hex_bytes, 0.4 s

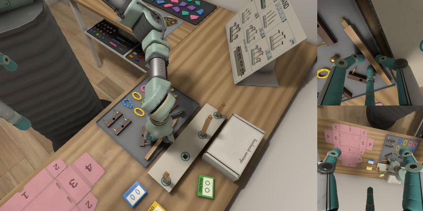R -290 254 167, 0 100 0, 87 0 50, 142, tips 0 -82 147, 71 41 147, -71 41 147. L -16 670 269, 0 100 0, 78 0 -63, 30, tips 0 23 147, 20 -12 147, -19 -12 147. Base. Camera 690, -3 86 52, 100 3 0

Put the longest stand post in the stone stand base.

800800800800800800000800800800800800800800800800800800800800800800E068007B78017BD8297FE8438297FF800800800
